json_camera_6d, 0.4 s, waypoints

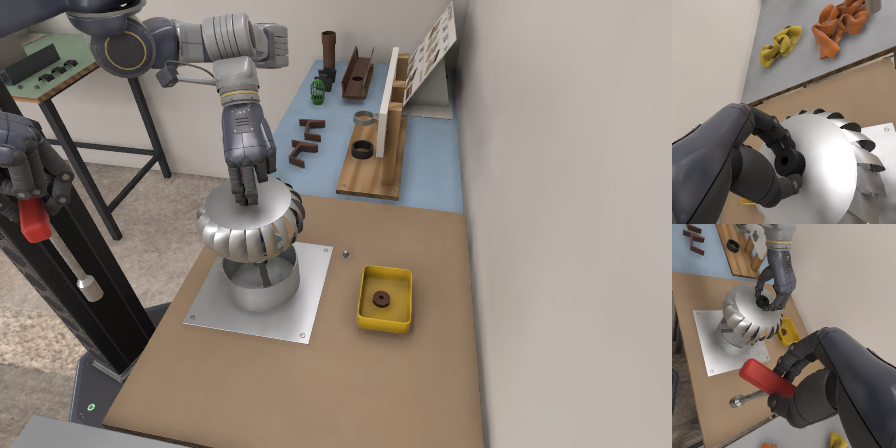R -327 -22 430, 0 72 69, 83 -38 40, 16, tips 15 29 124, 23 61 125, 6 60 126, -10 43 56, -22 41 51. L -150 -56 669, 1 73 69, -23 -67 71, 27, tips 15 -24 124, 24 -66 126, 6 -66 126, -10 -43 55, -22 -42 51. Base. Camera 665, 0 -72 -69
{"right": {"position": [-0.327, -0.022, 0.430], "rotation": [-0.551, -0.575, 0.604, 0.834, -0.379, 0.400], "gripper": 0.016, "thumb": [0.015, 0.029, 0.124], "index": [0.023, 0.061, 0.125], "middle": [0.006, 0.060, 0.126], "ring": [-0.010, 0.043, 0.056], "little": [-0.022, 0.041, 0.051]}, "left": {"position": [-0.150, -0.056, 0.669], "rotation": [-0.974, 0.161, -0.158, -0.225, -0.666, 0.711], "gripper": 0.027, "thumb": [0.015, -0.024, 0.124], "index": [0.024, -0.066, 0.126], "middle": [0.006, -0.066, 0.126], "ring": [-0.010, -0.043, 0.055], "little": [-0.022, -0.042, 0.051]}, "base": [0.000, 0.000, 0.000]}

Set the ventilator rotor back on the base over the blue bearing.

{"right": {"position": [-0.327, -0.023, 0.430], "rotation": [-0.551, -0.575, 0.604, 0.834, -0.379, 0.400], "gripper": 0.001, "thumb": [0.017, 0.054, 0.116], "index": [0.022, 0.049, 0.121], "middle": [0.006, 0.049, 0.120], "ring": [-0.010, 0.043, 0.056], "little": [-0.021, 0.041, 0.050]}, "left": {"position": [-0.150, -0.043, 0.681], "rotation": [-0.974, 0.165, -0.154, -0.225, -0.660, 0.716], "gripper": 0.012, "thumb": [0.017, -0.045, 0.118], "index": [0.022, -0.056, 0.122], "middle": [0.006, -0.056, 0.122], "ring": [-0.010, -0.043, 0.056], "little": [-0.021, -0.041, 0.051]}, "base": [0.000, 0.000, 0.000]}
